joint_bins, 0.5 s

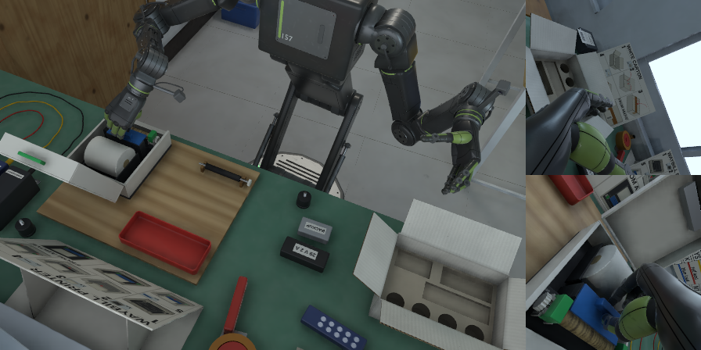R joints 39 54 -40 114 29 -84 28, 504 -333 101, 4 -37 -93, 100 9 1, 3, tips 15 33 124, 16 59 125, 6 43 74, -10 41 66, -22 39 60. L joints -5 23 67 136 69 -80 89, 351 447 311, 83 -55 1, -52 -78 35, 96, tips 15 12 123, 21 -106 124, 4 -106 125, -13 -107 122, -28 -104 102. Torso joints 427. Base. Camera 1064 369 1004, -55 -26 -79, -49 87 5

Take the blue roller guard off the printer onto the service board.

128 128 128 128 128 128 128 0 132 159 113 134 100 112 128 128 126 128 128 126 129 128 125 128 128 128 128 128 128 128 255 128 128 128 128 128 128 128 128 128 128 128 128 128 128 128 128 128 128 128
